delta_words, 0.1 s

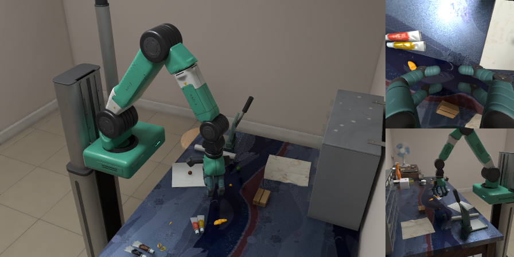R 60 856 998, 0 100 1, -12 -1 99, 30, tips 18 -23 130, 18 23 131, -18 23 131, -18 -23 131. Camera 915, -1 52 85, 100 1 0

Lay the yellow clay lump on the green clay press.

R right 19 down 1 near 48 ccw 9 open 1t500500500i500501500m500500500r500500500
